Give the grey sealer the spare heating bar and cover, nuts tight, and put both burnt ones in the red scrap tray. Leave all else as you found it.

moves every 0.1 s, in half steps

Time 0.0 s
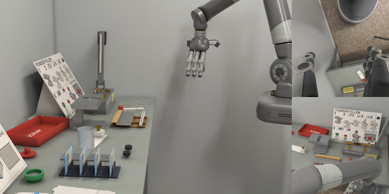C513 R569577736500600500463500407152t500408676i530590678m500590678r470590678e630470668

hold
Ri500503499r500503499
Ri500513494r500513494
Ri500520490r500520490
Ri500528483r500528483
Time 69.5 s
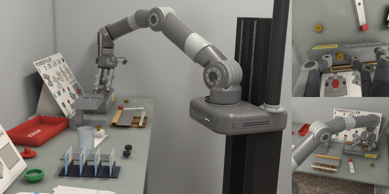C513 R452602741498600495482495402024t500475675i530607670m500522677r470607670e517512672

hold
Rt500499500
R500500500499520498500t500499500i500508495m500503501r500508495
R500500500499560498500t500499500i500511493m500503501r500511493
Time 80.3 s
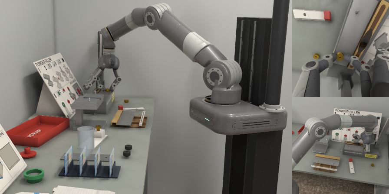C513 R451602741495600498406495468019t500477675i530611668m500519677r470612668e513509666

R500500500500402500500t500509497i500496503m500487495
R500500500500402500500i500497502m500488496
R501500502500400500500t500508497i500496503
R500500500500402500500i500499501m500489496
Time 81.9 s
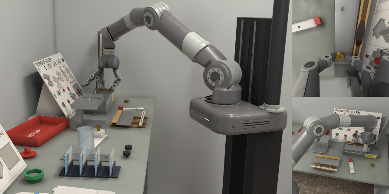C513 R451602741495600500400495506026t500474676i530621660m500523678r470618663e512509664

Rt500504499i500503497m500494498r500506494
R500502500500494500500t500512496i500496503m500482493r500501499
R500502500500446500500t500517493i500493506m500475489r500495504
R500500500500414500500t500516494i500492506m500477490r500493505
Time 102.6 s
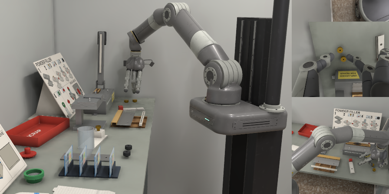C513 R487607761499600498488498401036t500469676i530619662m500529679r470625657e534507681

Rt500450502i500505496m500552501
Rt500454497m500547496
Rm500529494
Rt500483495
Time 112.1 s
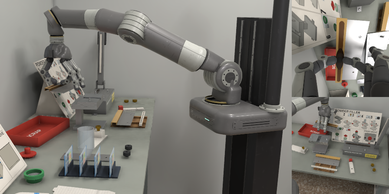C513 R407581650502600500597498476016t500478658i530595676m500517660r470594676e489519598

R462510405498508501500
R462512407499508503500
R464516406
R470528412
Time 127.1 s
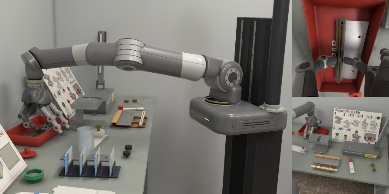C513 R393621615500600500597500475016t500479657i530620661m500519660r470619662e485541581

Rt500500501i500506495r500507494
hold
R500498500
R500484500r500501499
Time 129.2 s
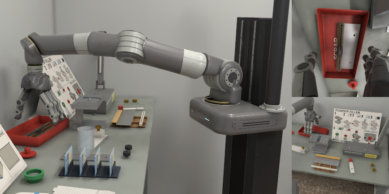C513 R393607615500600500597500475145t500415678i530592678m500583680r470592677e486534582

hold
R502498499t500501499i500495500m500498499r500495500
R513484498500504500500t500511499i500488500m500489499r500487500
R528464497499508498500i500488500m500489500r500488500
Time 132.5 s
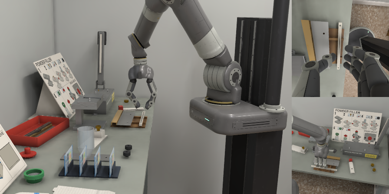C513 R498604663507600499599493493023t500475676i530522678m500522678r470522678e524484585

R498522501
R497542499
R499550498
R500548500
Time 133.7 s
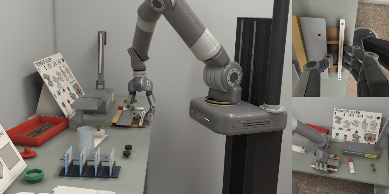C513 R498618663507600499599493493019t500478676i530519678m500520678r470520678e515490588

Rt500505500i500495500m500495500r500496500
Rt500505500i500495500m500495500r500496500
Rt500505500i500495500m500495500r500496500
Rt500501500i500495500m500495500r500496500
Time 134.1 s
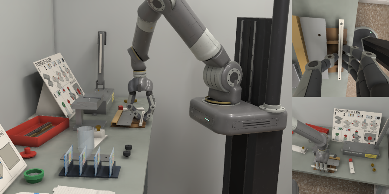C513 R498618663507600499599493493009t500482676i530514678m500515678r470516678e515490588

Rt500501499i500499499m500499499r500501500
Rt500506498i500498499m500497499r500499500
Rt500511496i500497498m500496498r500497498
Rt500513495i500495498m500494498r500494498
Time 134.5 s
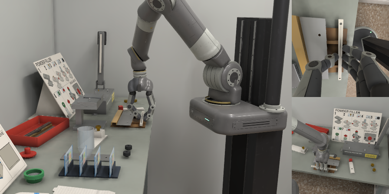C513 R498618663507600499599493493008t500483676i530514678m500514678r470515678e515490588

Rm500493497
Ri500494498
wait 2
R500496500
R500490500
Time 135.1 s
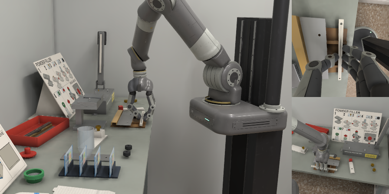C513 R498618663507600499599493493007t500484676i530513678m500514678r470515678e515489588

R500486500
R500482500
R500472500
R498462501
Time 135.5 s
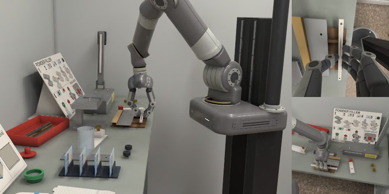C513 R498613663507600499599493493007t500484676i530513678m500514678r470515678e518488587

R491456509
R481452521
R468442534500500500500
R456432546
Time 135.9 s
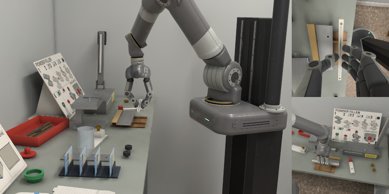C513 R495604666507600499599493493007t500484676i530513678m500514678r470515678e521485588

R451428554
R446430558500498500500
R440444563
R434460569501500502500
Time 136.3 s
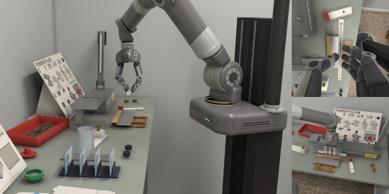C513 R481587680507600499600493494007t500484676i530513678m500514678r470515678e516486596

R430478575
R429492578
R429500578
R429502578
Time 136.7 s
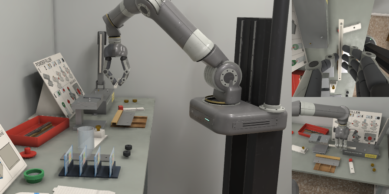C513 R466584697507600499599493493007t500484676i530513678m500514678r470515678e504496611

R429500578502498504500
R429504578
R430518575
R436536572
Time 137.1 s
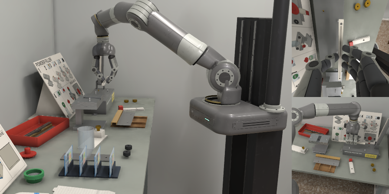C513 R450586714507600500600493494007t500484676i530513678m500514678r470515678e495509630

R445548561
R460552545500500504500
R477548525
R491538509
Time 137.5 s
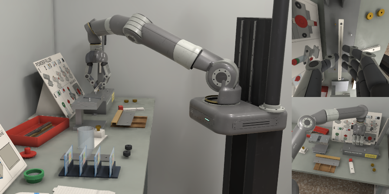C513 R441595725506600499600494494007t500484676i530513678m500514678r470515678e492522644

R496520502
hold
R500500500
hold
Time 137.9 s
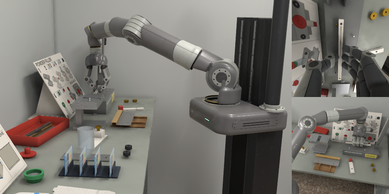C513 R441599725505600499600495494007t500484676i530513678m500514678r470515678e491523643

hold
R491504500
R482512500500504500500
R482514500r500494498
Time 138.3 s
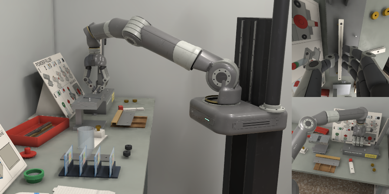C513 R439600725505600499600495493007t500484676i530513678m500514678r470515678e491525644

R487512502
R496512500
R497510499t500508497i500496499m500495498r500495498
R500506500500502500500t500503499i500499499m500498499r500498499
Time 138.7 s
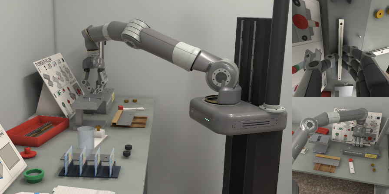C513 R437603725505600499600495492007t500484676i530514678m500514678r470515678e490527645

Rt500499500i500501500m500501500r500501500
Rt500498500i500502500m500502500r500502500
Rt500496500i500503500m500503500r500503500
Rt500495500i500504500m500504500r500504500
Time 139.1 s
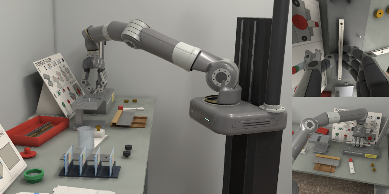C513 R437603725505600499599495491011t500482676i530516678m500517678r470518678e490527645

Rt500493500i500505500m500505500r500505500
Rt500493501r500503500
Rt500493501i500503500
hold
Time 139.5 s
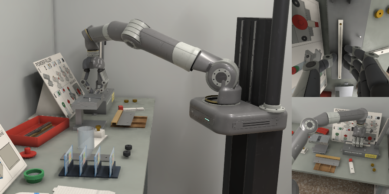C513 R437603725505600499599495491021t500477675i530521678m500521678r470521678e490527645

Rt500495501
hold
hold
R499484498t500498501
R501466497
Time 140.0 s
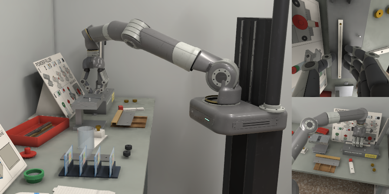C513 R437602725505600499599495491025t500473676i530522678m500522679r470521678e491526645

R507456492t500502500
R517452480t500498500i500505500m500505500r500505500
R530444458t500490500i500513500m500513500r500513500
R545438437501500497500t500481500i500521500m500521500r500521500
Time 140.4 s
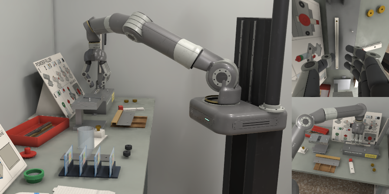C513 R441591720505600499599495491032t500471676i530526678m500526679r470526678e493517639

R561450420500500496500t500475500i500525500m500525500r500525500
R572470411499502494500t500472499i500527500m500527499r500527500
R578486405t500471499i500527499m500527499r500528499
R580496404499502494500t500477499i500521499m500521499r500521499e540444402
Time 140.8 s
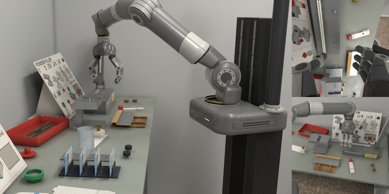C513 R456584702507600500599493490093t500441676i530558679m500558678r470558678e500500617

R580506404e544454409
R576516406499500494500r500505500
R572536411499500494500i500502500m500502500
R564558417499500494500
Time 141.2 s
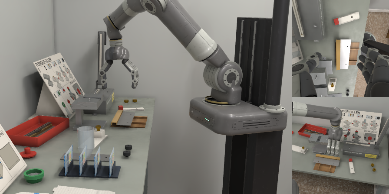C513 R473588681509600500599491490119t500428676i530570678m500570678r470570678e511491598

R547572425t500499500
R532570435497498495500
R518554451498496496500
R505536466499494498500
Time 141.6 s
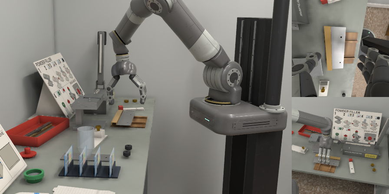C513 R480601668511599499599489491120t500427676i530571678m500571678r470571678e513491588

R500518482
hold
hold
hold
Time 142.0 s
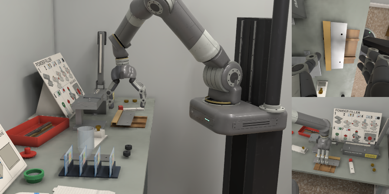C513 R480604665512599499599488493120t500427676i530571678m500571678r470571678e513492586

R500518500
R500538500
R500542500
R500538500
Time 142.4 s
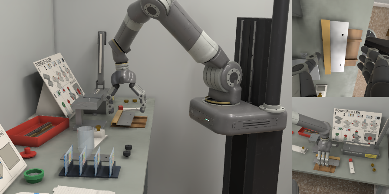C513 R480610664512599499599488493120t500427676i530571678m500571678r470571678e510495587

R500532500
R502528499
R511516499
R519506497
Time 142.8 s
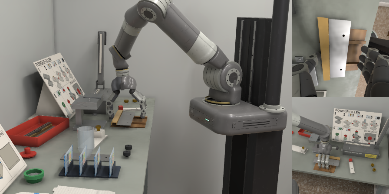C513 R481617664512599499599488493120t500427676i530571678m500571678r470571678e507497587

R521500498
R522498500
R524498499
R524500499
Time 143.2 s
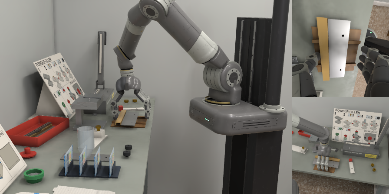C513 R486617664512599499599488493120t500427676i530571678m500571678r470571678e509495587

R523500497
R521500498
R521500498
R520500499
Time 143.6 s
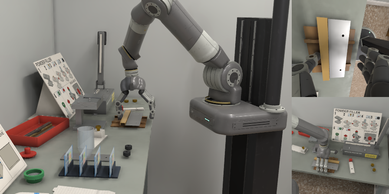C513 R491617664512599499599488493120t500427676i530571678m500571678r470571678e511494587

R513500498
hold
hold
hold
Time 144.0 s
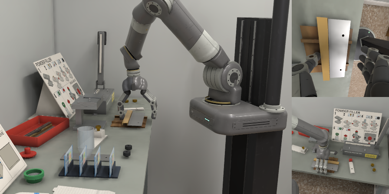C513 R493617663512599499599488493120t500427676i530571678m500571678r470571678e512493587

R501482502
R501466502
R500458500
R499456498
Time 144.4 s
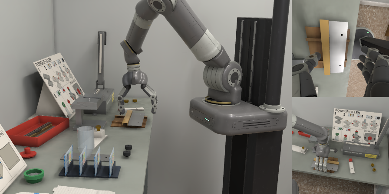C513 R493609664512599499599488493120t500427676i530571678m500571678r470571678e515490586

R500458500
R500462500
R500478500
hold
